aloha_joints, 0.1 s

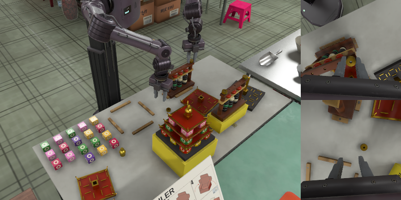R joints 103 46 -127 101 -61 3 -126, 467 -252 907, 0 0 -100, 100 -1 0, 38. L joints 105 11 -116 84 -69 17 115, 510 26 988, 0 0 -100, 75 66 0, 23. Torso joints 793. Base. Camera 933 -1152 1812, -37 64 -67, 86 50 0
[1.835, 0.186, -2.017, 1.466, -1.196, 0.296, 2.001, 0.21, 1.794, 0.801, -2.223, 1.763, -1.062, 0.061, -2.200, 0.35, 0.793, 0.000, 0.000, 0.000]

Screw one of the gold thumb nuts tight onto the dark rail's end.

[1.886, 0.163, -2.091, 1.487, -1.126, 0.339, 1.568, 0.00, 1.794, 0.800, -2.223, 1.762, -1.063, 0.061, -2.200, 0.35, 0.793, 0.000, 0.000, 0.000]
